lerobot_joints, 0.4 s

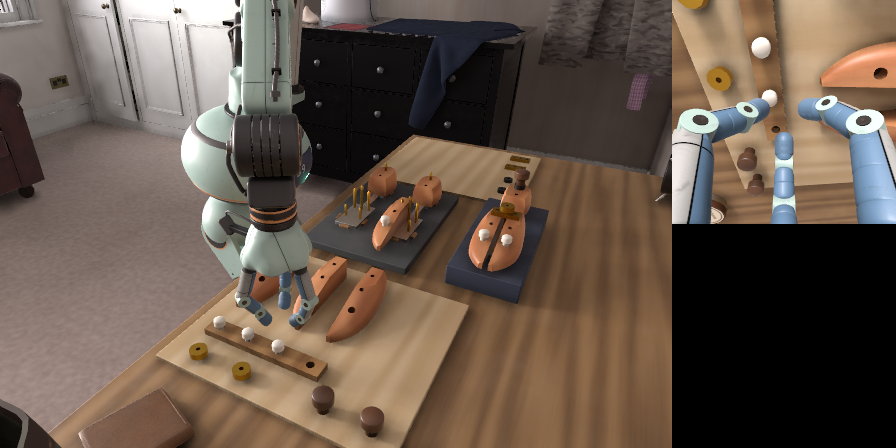R joints 53 56 65 8 56 -112, 366 -516 83, 0 1 -100, 58 81 1, 30, tips 0 -23 147, 20 11 146, -20 12 146. Torso joints 281. Base. Camera 698 -959 538, -42 76 -49, 88 48 0
{"j1.pos": 53.1, "j2.pos": 55.5, "j3.pos": 64.9, "j4.pos": 7.8, "j5.pos": 55.7, "j6.pos": -111.8, "grip.pos": 21, "thumb_x.pos": 0.0, "thumb_y.pos": -22.9, "thumb_z.pos": 146.6, "index_x.pos": 19.7, "index_y.pos": 11.1, "index_z.pos": 146.5, "middle_x.pos": -19.9, "middle_y.pos": 11.6, "middle_z.pos": 146.3, "t1.pos": 281.1, "forward.pos": 0.0, "left.pos": 0.0, "turn_left.pos": 0.0}

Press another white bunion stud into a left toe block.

{"j1.pos": 53.9, "j2.pos": 58.5, "j3.pos": 60.3, "j4.pos": 7.6, "j5.pos": 57.0, "j6.pos": -112.3, "grip.pos": 21, "thumb_x.pos": 0.0, "thumb_y.pos": -22.9, "thumb_z.pos": 146.6, "index_x.pos": 19.8, "index_y.pos": 11.0, "index_z.pos": 146.4, "middle_x.pos": -19.5, "middle_y.pos": 12.2, "middle_z.pos": 146.1, "t1.pos": 281.2, "forward.pos": -0.1, "left.pos": 0.0, "turn_left.pos": 0.0}
